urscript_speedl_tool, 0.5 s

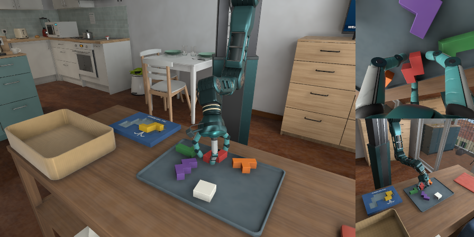R 106 452 665, 0 100 0, -6 1 100, 71, tips 0 -28 152, 32 18 154, -58 34 150. Base. Camera 475, -1 42 91, 100 2 0

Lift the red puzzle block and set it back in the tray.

speedl(in_tool([0.000, 0.000, 0.000, 0.00, 0.00, 0.00]), a=5)
rq_move(146)
set_thumb([0.000, 0.004, 0.000])
set_index([0.000, 0.000, 0.000])
set_middle([0.022, -0.013, 0.009])
set_base([0.000, 0.000, 0.000])
